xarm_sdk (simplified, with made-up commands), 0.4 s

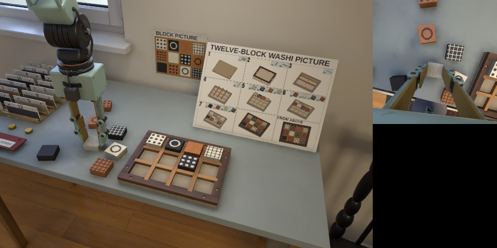R 759 145 40, 0 0 -100, 14 -99 0, 49. Camera 193 -326 614, 77 22 -60, 30 -96 3
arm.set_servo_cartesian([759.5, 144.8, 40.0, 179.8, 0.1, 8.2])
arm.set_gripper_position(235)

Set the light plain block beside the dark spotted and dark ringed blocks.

arm.set_servo_cartesian([758.7, 125.3, 79.1, 179.8, 0.0, 7.7])
arm.set_gripper_position(189)
